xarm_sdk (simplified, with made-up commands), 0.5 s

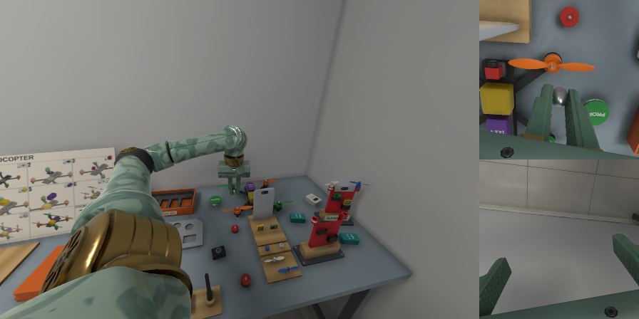R 398 -379 137, 0 0 -100, 0 100 0, 110. L 387 516 124, -1 0 -100, -88 48 1, 15. Base. Head 60 26. Camera 157 80 501, 45 78 -44, 86 -50 0
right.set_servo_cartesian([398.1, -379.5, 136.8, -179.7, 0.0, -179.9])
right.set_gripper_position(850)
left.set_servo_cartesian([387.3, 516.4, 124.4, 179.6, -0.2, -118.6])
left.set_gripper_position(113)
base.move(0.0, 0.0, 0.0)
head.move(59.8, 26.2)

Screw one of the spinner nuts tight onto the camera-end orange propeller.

right.set_servo_cartesian([398.0, -379.5, 136.8, -179.8, 0.0, -179.9])
left.set_servo_cartesian([394.2, 505.7, 76.8, 179.8, 0.0, -109.3])
left.set_gripper_position(0)
head.move(59.8, 26.3)
